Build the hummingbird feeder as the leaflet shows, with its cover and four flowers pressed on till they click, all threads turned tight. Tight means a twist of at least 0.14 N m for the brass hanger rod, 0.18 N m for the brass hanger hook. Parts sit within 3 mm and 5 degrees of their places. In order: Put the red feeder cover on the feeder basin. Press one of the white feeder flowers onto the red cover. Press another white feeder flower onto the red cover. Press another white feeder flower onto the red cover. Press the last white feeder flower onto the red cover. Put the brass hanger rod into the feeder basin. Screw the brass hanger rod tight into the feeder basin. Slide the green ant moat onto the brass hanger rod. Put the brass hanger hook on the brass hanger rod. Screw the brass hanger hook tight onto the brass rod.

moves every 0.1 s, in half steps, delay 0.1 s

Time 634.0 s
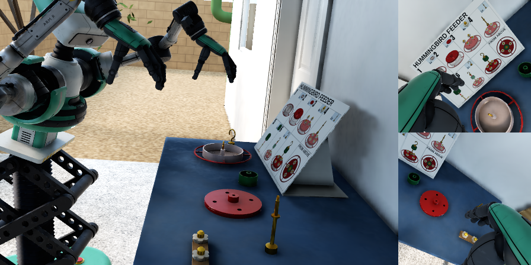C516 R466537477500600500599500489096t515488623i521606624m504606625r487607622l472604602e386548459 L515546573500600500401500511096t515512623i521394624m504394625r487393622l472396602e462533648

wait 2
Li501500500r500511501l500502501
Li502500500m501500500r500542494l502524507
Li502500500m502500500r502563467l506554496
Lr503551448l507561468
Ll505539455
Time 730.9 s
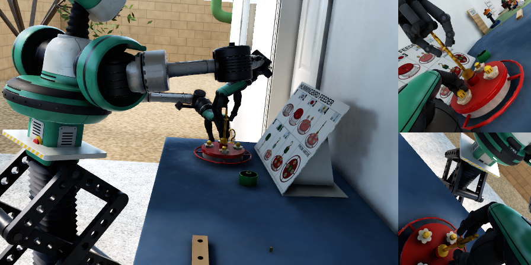C516 R530579580497600499405497469021t514529624i524565625m506565625r490540566l479539560e525528516 L525606599525586455460551576064t515489624i524411625m506410625r490457556l478458550e425572625

R501500498500506500500t500505500i500495500m500496500
R501500498500516500500t500500499i500495500m500496500
R500500500500538500500t501505499i500499500m500499500r500500499l500500499
R500500500500564500500t502512496i499497498m500497498r500500497l500500498e504500447
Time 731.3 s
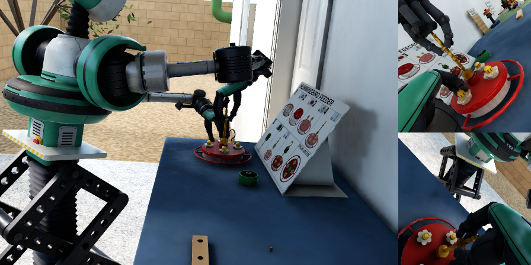C516 R530579579498600499402498478013t514531624i524559626m506560625r490540566l479539560e526528514 L525606599525586455460551576064t515489624i524411625m506410625r490457556l478458550e425572625

R503500500500592500500t502519494i499495497m500494497l501500497
R500500500500610500500i499493498m500493497r500500497e494502397 Li498509500
R500498500500616500500t503516495i499492498m500492497r500500497l501501497
R500498500500618500500r500500497
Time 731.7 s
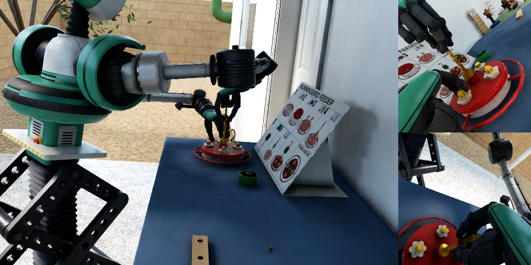C516 R530579579498600500411498546010t513535624i524559625m506560625r490540563l479539557e525528498 L525606599525586455460551576064t515489624i524411625m507410625r490457556l478458550e425571625

R502500501501616498500t504516495i498493497m499492496r500500497l500500498
R500498503501610498500r500500497l500500498
R500498503503602500500e473508434
R500500503503596500500r500501497l500501498
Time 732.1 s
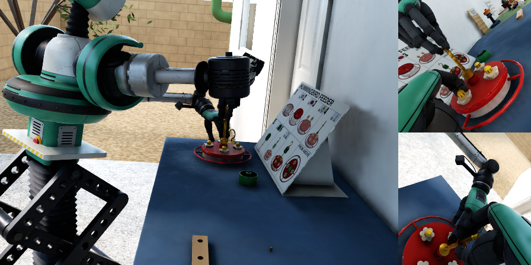C516 R530579579500600501465499594010t514535624i524559625m506560624r490540560l479539554e520531478 L525606599525586455460551576064t515489624i524411625m506410625r490457556l478458550e425571625

R502500501501592498500
R502500501500592500500
R502500501500592500500m500493497r500501499l500501499
R503500503498596499500
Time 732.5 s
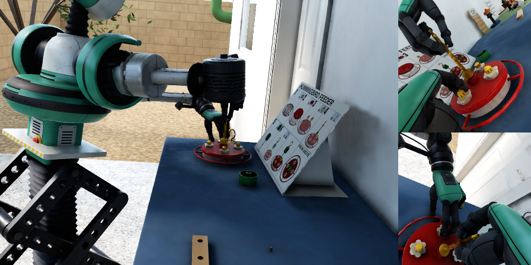C516 R530579579501600502541498591010t514535624i523559625m506560624r490541557l479540552e517532471 L525606599525586455460551576064t515489624i524411625m506410625r490457556l478458550e426571625

R503500503498602499500
R503502503498608499500r499501499l500501499e529464586
R504502501497614500500
R504502501496620499500e520446626
